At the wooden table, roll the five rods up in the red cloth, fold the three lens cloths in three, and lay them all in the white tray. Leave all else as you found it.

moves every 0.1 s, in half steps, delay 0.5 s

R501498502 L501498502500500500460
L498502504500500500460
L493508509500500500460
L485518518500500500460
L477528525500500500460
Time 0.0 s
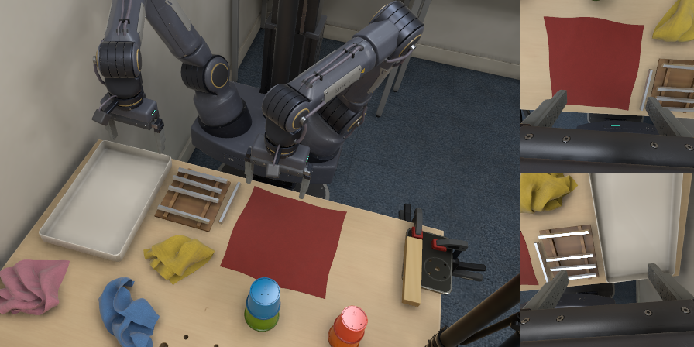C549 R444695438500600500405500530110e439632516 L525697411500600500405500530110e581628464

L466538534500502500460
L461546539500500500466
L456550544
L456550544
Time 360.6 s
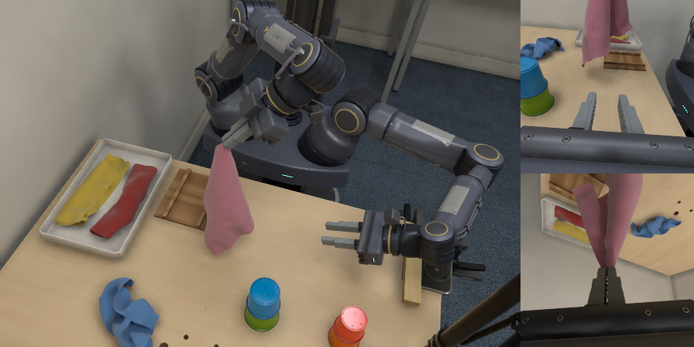C549 R498658406436577496525516405001e509637479 L553714394411534528530500595030e651703440

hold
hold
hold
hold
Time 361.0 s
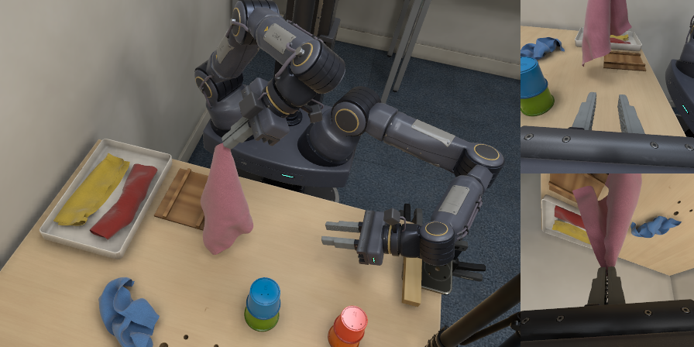C549 R498658406436577496525516405001e509637479 L553714394411534528530500595030e651703440

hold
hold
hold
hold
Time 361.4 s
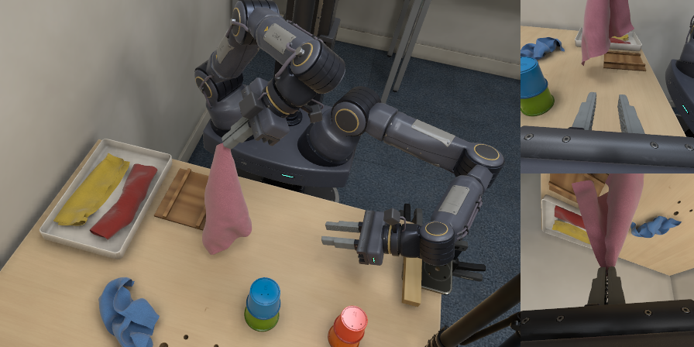C549 R498658406436577496525516405001e509637479 L553714394411534528530500595030e651703440

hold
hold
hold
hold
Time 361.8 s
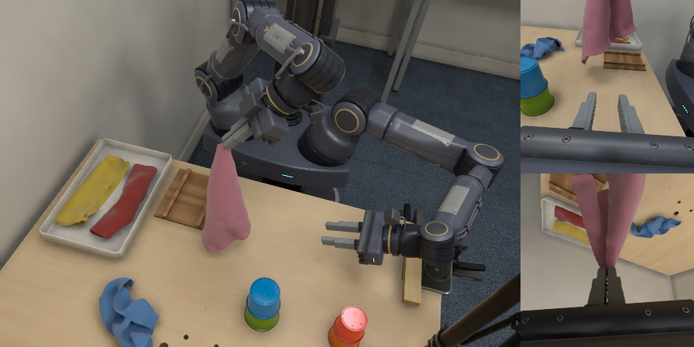C549 R498658406436577496525516405001e509637479 L553714394411534528530500595030e651703440

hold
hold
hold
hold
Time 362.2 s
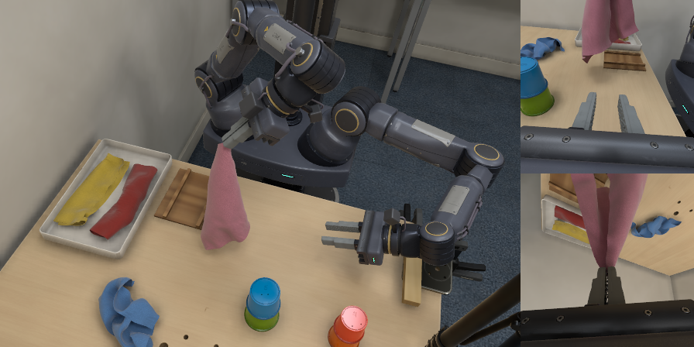C549 R498658406436577496525516405001e509637479 L553714394411534528530500595030e651703440

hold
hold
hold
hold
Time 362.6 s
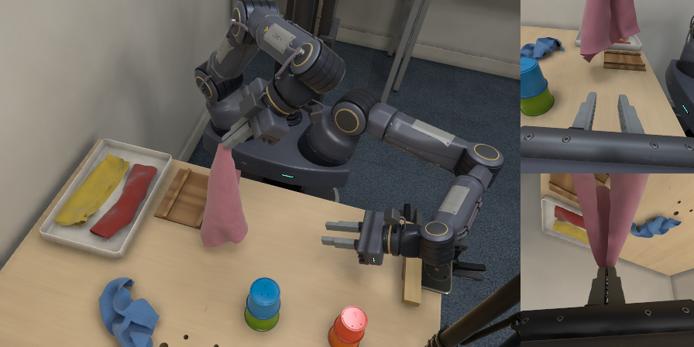C549 R498658406436577496525516405001e509637479 L553714394411534528530500595030e651703440

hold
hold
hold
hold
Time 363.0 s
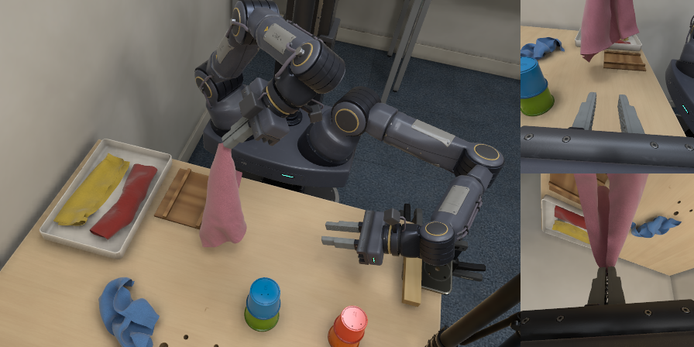C549 R498658406436577496525516405001e509637479 L553714394411534528530500595030e651703440

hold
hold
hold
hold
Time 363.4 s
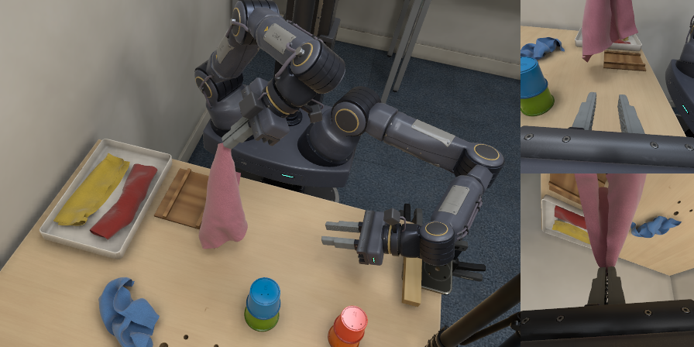C549 R498658406436577496525516405001e509637479 L553714394411534528530500595030e651703440

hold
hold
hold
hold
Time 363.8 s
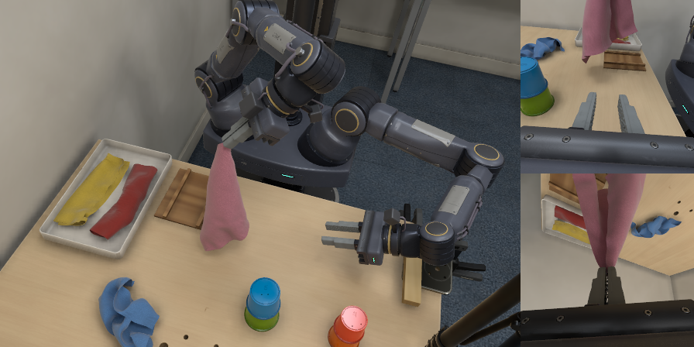C549 R498658406436577496525516405001e509637479 L553714394411534528530500595030e651703440

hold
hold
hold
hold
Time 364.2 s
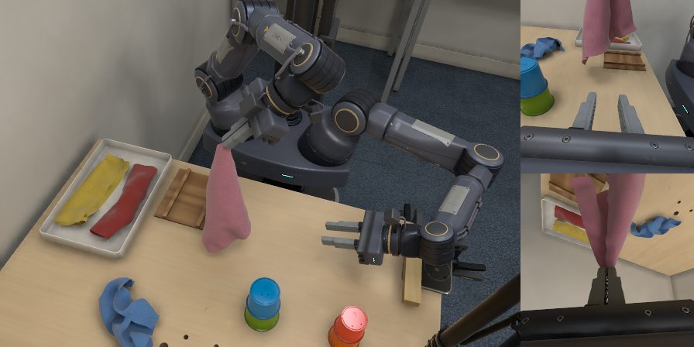C549 R498658406436577496525516405001e509637479 L553714394411534528530500595030e651703440

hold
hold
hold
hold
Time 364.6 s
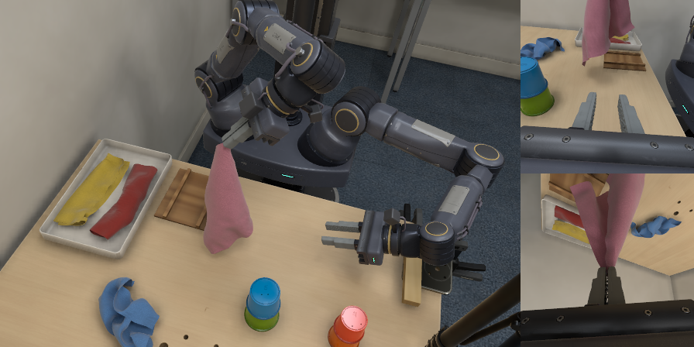C549 R498658406436577496525516405001e509637479 L553714394411534528530500595030e651703440

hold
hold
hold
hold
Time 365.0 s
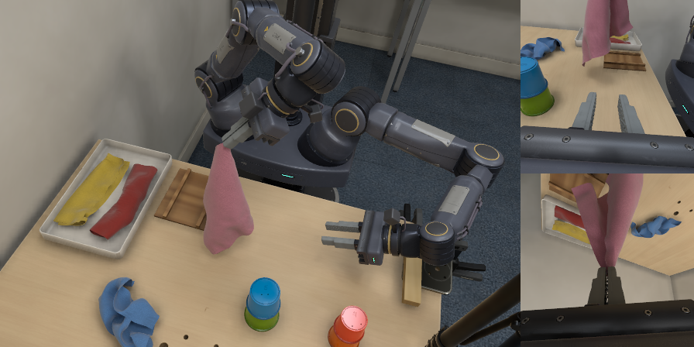C549 R498658406436577496525516405001e509637479 L553714394411534528530500595030e651703440

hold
R499500503
Re499486503 Le500498500
Re499476505 L498500504e501494502
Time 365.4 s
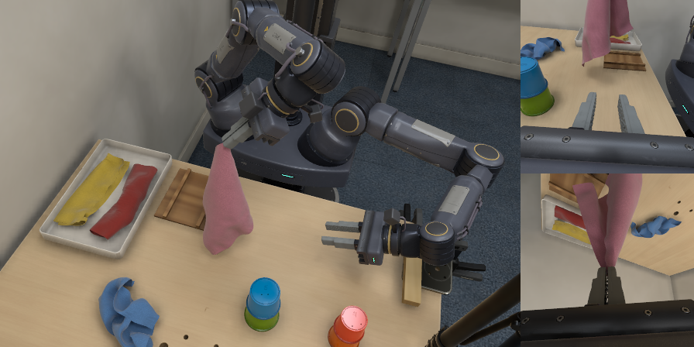C549 R498658406436577496525516405001e509637479 L553714394411534528530500595030e651703440

Re500468507 Le501490502
Re500466507 Le501488502
R499500503e500460507 Le501484502
Re500458507 Le501484502
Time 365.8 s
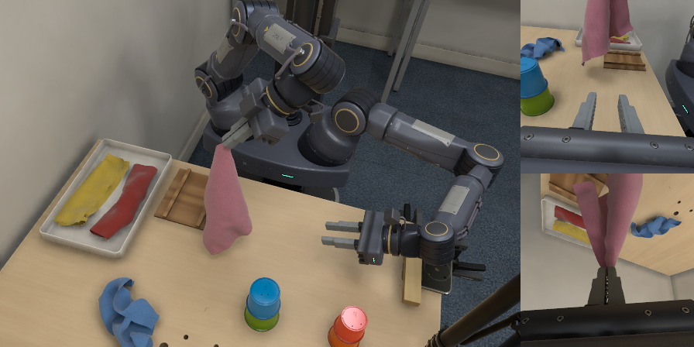C549 R498658406436577496525516405001e509636479 L553714394410534528530500595030e651703440

Re500456507 Le500482500
Re499454505 Le500482500
Re499456503 Le498482501
Re501456502 Le498480501
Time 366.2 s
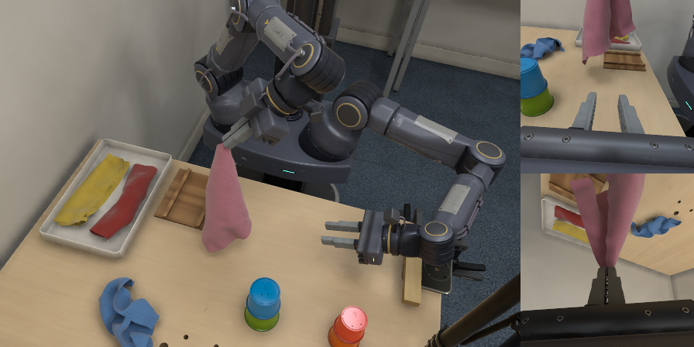C549 R498658406436577496525516405001e509629481 L553714394410534528530500595030e651700441

Re503458501 Le498480501
Re503458501 Le498482501
Re502462499 Le498482501
Re502466499 Le498484501
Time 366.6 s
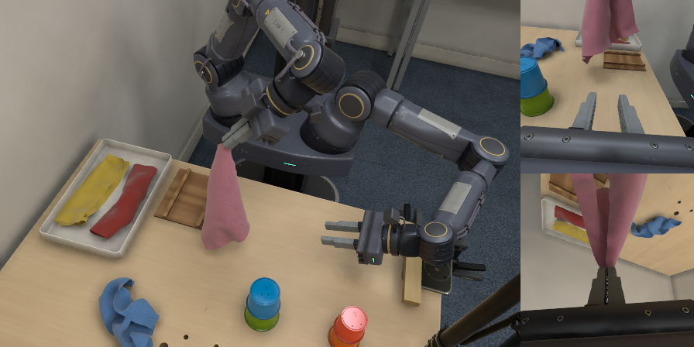C549 R498658406436577496525516405001e509619482 L553714394410534528530500595030e651696441

R498498504e502472496 L500496500e498486501
Re502478496 Le498488501
hold
R499496503e501492497 Le500494500
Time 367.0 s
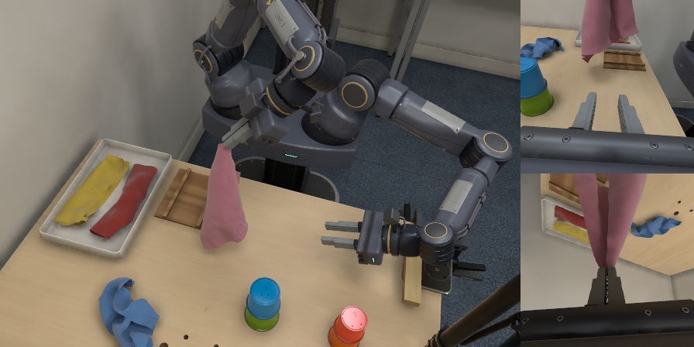C549 R498658406436577496525516405001e509610483 L553714394410534529530500595030e651692441

Re501496497
hold
hold
hold
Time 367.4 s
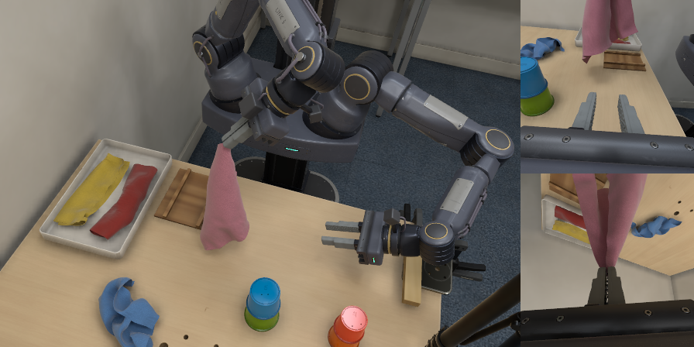C549 R498658406436577496525516405001e509606483 L553714394410534528530500595030e650690441

hold
hold
R499498503499502498500
R499500503497506499500
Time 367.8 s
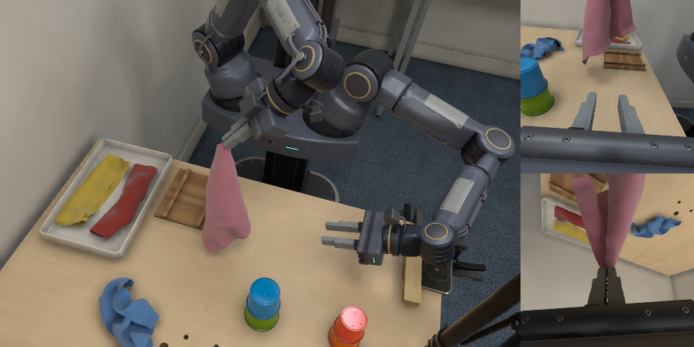C549 R498658406436577496525516405001e509605483 L553714394410534528530500595030e650690441

R499500503495512499500
R499498503492518498500
R498496501491524496500
R499498503488526495500
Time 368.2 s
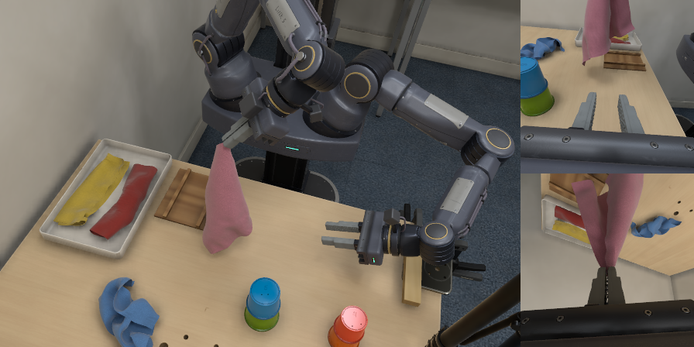C549 R498658406437577496525515404001e509605483 L553714394411534528530500595030e650690441

R499498503488528495500
R498498504487530494500
R499498503487532494500
R499498503486530496500
